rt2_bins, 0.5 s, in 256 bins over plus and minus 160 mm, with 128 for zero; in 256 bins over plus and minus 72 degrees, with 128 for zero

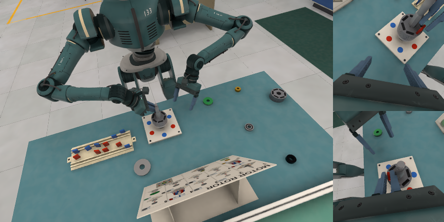R 395 -24 931, 0 64 -77, 100 0 0, 12. L 387 115 901, 29 -41 -86, -83 -56 -1, 90. Base. Camera 935 -53 1591, -61 9 -79, 28 95 -11

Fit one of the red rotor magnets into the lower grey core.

0 127 128 133 128 128 128 228 128 128 128 128 128 128 46 128 128 128
